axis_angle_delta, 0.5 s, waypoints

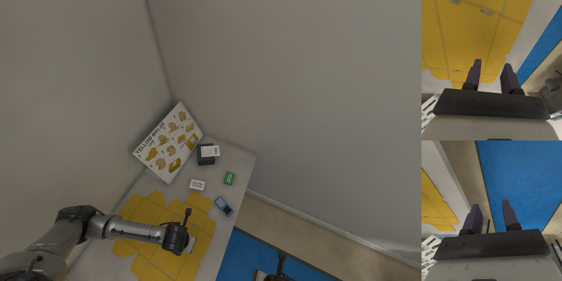R 199 -191 146, 0 10 -99, 0 -99 -10, 40. L 199 129 147, 0 -10 -99, 0 -99 10, 40. Base. Head 23 56. Camera 225 28 934, 51 22 -83, 39 -92 0

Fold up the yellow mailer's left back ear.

right position: 0.1 0.0 0.0; rotation: -0.03 -0.98 -0.18 0.1
left position: 0.1 0.0 0.0; rotation: -0.13 -0.99 0.10 0.1
base: 0.8 -0.1 7.2
